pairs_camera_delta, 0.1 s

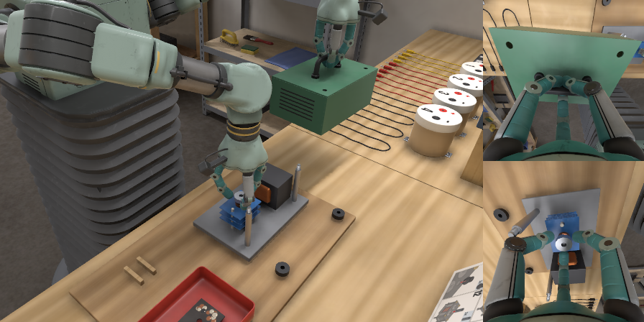R 0 69 790, -2 80 60, -24 -59 77, 34, tips 0 -25 146, 21 12 146, -21 13 146. L 199 -224 871, -2 80 60, -16 59 -79, 0, tips 0 4 146, 5 -5 146, -5 -4 147. Base. Camera 632, 2 -80 -60

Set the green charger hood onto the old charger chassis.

R: position x=-1 y=-1 z=+0 rotation rx=+0.8 ry=-28.1 rz=-20.9 grip=+1 thumb thumb_x=+0 thumb_y=+0 thumb_z=+0 index index_x=+0 index_y=+1 index_z=+1 middle middle_x=-1 middle_y=+0 middle_z=+1 | L: position x=+0 y=-1 z=-1 grip=+48 thumb thumb_x=+0 thumb_y=-30 thumb_z=-23 index index_x=-34 index_y=+21 index_z=-36 middle middle_x=+36 middle_y=+22 middle_z=-38 | base forward=+0 left=+0 turn_left=+0.0
